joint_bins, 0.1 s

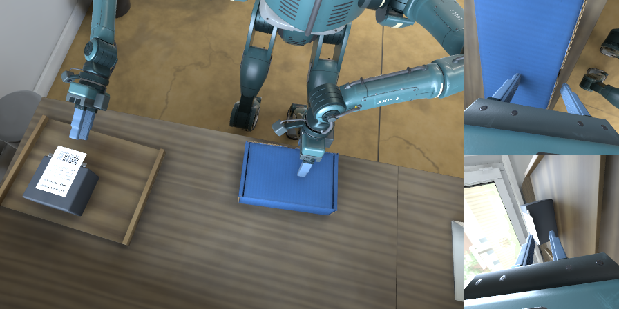R joints 113 92 -125 103 -146 20 -32, 543 -520 88, 92 -9 -39, -38 4 -92, 30. L joints 111 19 -109 96 98 -74 -13, 481 42 69, 18 1 -98, -98 -5 -18, 81. Torso joints 241. Base. Camera 799 -95 828, -35 -5 -93, -19 98 2

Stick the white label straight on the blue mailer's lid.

127 123 128 124 125 127 132 62 128 128 128 128 128 128 128 186 128 128 128 128
